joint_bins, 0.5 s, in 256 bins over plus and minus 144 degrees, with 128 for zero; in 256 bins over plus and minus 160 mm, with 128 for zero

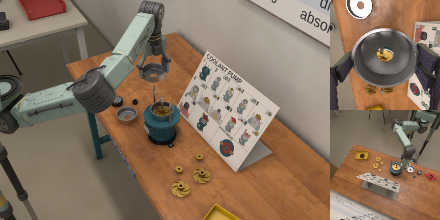R joints 43 115 -80 85 -65 101 -51, 751 37 1028, 0 0 -100, 99 13 0, 91. Torso joints 614. Base. Camera 389 -959 1809, 28 68 -68, 92 -38 0

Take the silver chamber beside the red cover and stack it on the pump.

135 126 128 129 126 128 121 172 128 128 128 128
